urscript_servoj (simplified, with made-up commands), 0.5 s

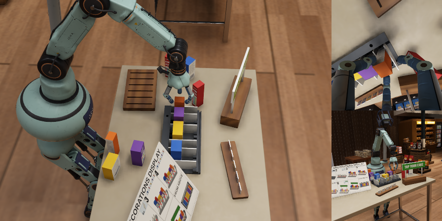R joints 4 22 103 0 45 -34, 478 -34 127, 3 -1 -100, 86 51 2, 55, tips 0 -35 146, 31 18 146, -31 18 147. Torso joints 281. Base. Camera 537 -1206 1389, -7 65 -75, 100 7 -2
servoj([0.0651, 0.3815, 1.8063, -0.0034, 0.7938, -0.5934])
rq_move(156)
set_thumb([0.000, -0.035, 0.146])
set_index([0.031, 0.018, 0.146])
set_middle([-0.031, 0.018, 0.147])
set_torso([0.281])
set_base([0.000, 0.000, 0.0000])

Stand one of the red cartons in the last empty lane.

servoj([-0.0048, 0.3121, 1.7939, -0.0071, 0.8832, -0.8320])
rq_move(144)
set_thumb([0.000, -0.039, 0.146])
set_index([0.034, 0.020, 0.146])
set_middle([-0.033, 0.020, 0.147])
